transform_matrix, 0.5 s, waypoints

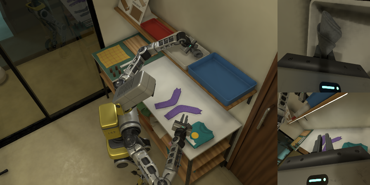R 399 -85 1093, 47 86 -17, 83 -50 -26, 12. L 616 391 1199, 54 20 -82, -77 -29 -58, 12. Base. Camera 88 -870 2331, 4 65 -76, 98 -18 -11
right matrix: 0.304 0.826 0.475 0.399 0.016 -0.502 0.864 -0.085 0.952 -0.256 -0.166 1.093; gripper: 0.012
left matrix: 0.348 -0.766 0.540 0.616 -0.937 -0.286 0.199 0.391 0.002 -0.576 -0.817 1.199; gripper: 0.012
base: 0.000 0.000 0.000

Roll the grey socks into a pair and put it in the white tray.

right matrix: 0.304 0.826 0.475 0.399 0.015 -0.503 0.864 -0.085 0.952 -0.256 -0.166 1.093
left matrix: 0.348 -0.771 0.533 0.616 -0.937 -0.284 0.202 0.391 -0.005 -0.570 -0.822 1.199; gripper: 0.052
